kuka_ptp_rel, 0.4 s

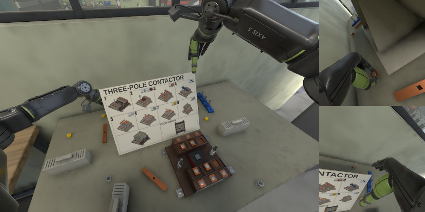R joints 108 23 -79 80 -108 90 -125, 580 -80 326, 0 0 -100, 100 0 0, 96, tips 15 -12 123, 21 106 124, 4 106 125, -13 107 122, -28 104 102. L joints 73 57 -82 79 112 -57 -57, 530 288 29, 1 0 -100, -39 92 0, 6, tips 15 -30 124, 16 -58 126, 7 -45 64, -10 -42 56, -22 -41 51. Torso joints 413. Base. Camera 106 9 536, 71 7 -70, 9 -100 0

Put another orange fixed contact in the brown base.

R: PTP_REL {A1 -0.08, A2 0.00, A3 -0.03, A4 -0.18, A5 -0.01, A6 -0.12, A7 -0.15}
L: PTP_REL {A1 -2.14, A2 4.68, A3 0.28, A4 4.24, A5 0.61, A6 1.23, A7 -1.32}
L: GRIP(0.0)
